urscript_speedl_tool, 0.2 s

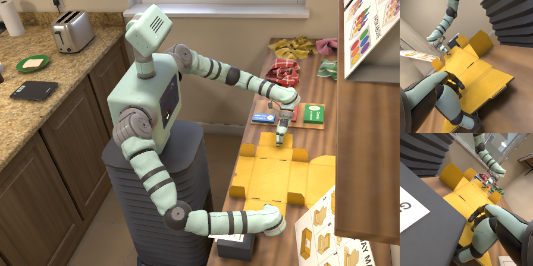R 106 1157 868, -9 99 13, 26 -10 96, 30, tips 14 10 91, 13 68 91, 6 37 63. L 215 1156 1283, -14 99 -7, 25 10 96, 30, tips 14 -10 91, 13 -68 91, 6 -36 63. Base. Camera 1162, -7 64 77, 99 11 0

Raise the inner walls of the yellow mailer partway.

speedl(in_tool([0.008, 0.031, -0.046, 0.00, 0.00, 0.00]), a=5) # right
rq_move(165) # right
set_thumb([0.000, 0.000, 0.000]) # right
set_index([0.000, 0.000, 0.000]) # right
set_middle([0.000, 0.000, 0.000]) # right
speedl(in_tool([0.004, -0.033, -0.049, -0.02, 0.00, -0.01]), a=5) # left
rq_move(165) # left
set_thumb([0.000, 0.000, 0.000]) # left
set_index([0.000, 0.000, 0.000]) # left
set_middle([0.000, 0.000, 0.000]) # left
set_base([0.000, 0.000, 0.00])
